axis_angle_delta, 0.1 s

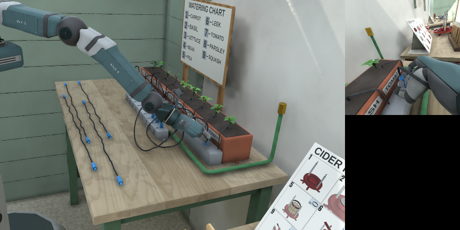R 342 -778 899, 71 -39 -59, -51 -86 -4, 3, tips 17 34 106, 18 58 109, 7 45 63. Base. Camera -662 -1162 1427, 81 43 -39, 49 -87 6

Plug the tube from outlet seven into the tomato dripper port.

position: -0.1 0.0 -0.4; rotation: -0.14 0.45 -0.88 0.2; gripper: 0.0; thumb: 0.0 0.5 -0.2; index: 0.1 -0.7 -0.3; middle: 0.0 0.0 0.1
base: 0.0 0.0 0.0
